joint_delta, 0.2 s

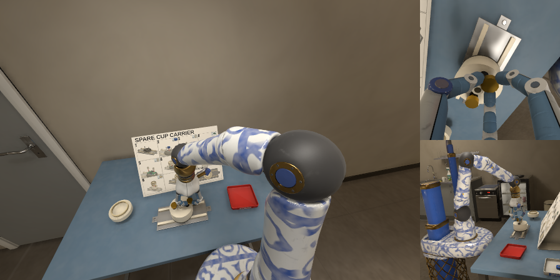R joints 23 11 56 120 -12 54 -138, 373 172 113, 0 0 -100, -100 3 0, 20, tips 0 -18 146, 15 8 146, -16 9 146. Torso joints 490. Base. Camera 25 139 678, 79 -11 -60, -14 -99 0

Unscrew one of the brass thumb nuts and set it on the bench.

R493476454531531477683485t500514493i482490489m518490489 B500500500
